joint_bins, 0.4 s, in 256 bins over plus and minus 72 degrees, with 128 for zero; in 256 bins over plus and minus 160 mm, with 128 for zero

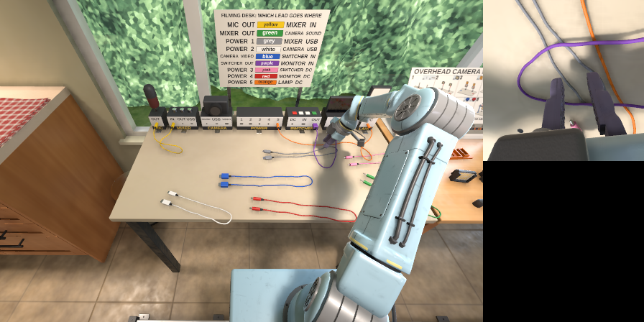R joints 34 53 23 79 -16 62 -115, 644 -166 859, 7 32 -94, 98 -21 0, 25. Torso joints 484. Base. Head 0 49. Camera 18 185 1469, 66 0 -75, 0 -100 0

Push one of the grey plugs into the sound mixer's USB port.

129 128 128 130 128 127 127 87 128 128 128 128 128 128
